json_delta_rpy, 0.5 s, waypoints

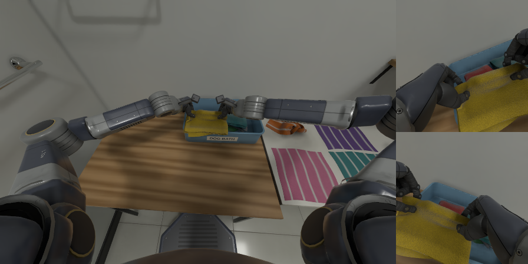R 563 -102 161, 14 35 -93, 99 -10 11, 0, tips 13 38 123, 16 61 125, 7 45 63, -10 43 56, -22 42 51. L 571 25 160, 10 -36 -93, -99 2 -11, 1, tips 20 -37 123, 16 -60 124, 7 -45 63, -10 -43 56, -22 -42 51. Base. Head 0 52. Camera 109 0 615, 61 0 -79, 0 -100 0

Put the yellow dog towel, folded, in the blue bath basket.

{"right": {"position": {"x": 92.0, "y": -5.1, "z": -34.2}, "rotation": {"roll": 0.6, "pitch": 4.1, "yaw": 1.5}, "thumb": {"thumb_x": 3.5, "thumb_y": 10.1, "thumb_z": -3.1}, "index": {"index_x": 1.6, "index_y": -11.3, "index_z": -3.9}, "middle": {"middle_x": 0.0, "middle_y": 0.1, "middle_z": 0.0}, "ring": {"ring_x": -0.1, "ring_y": 0.3, "ring_z": -0.2}, "little": {"little_x": 0.6, "little_y": -0.7, "little_z": 0.3}}, "left": {"position": {"x": 93.9, "y": -3.1, "z": -33.2}, "rotation": {"roll": 0.0, "pitch": 3.8, "yaw": -1.4}, "grip": 0.00, "thumb": {"thumb_x": -3.0, "thumb_y": -9.9, "thumb_z": -3.0}, "index": {"index_x": 1.7, "index_y": 10.9, "index_z": -3.6}, "middle": {"middle_x": -0.1, "middle_y": 0.3, "middle_z": 0.5}, "ring": {"ring_x": -0.2, "ring_y": 0.2, "ring_z": -0.2}, "little": {"little_x": 0.3, "little_y": 0.2, "little_z": 0.1}}, "base": {"forward": 0.0, "left": 0.2, "turn_left": 0.0}}
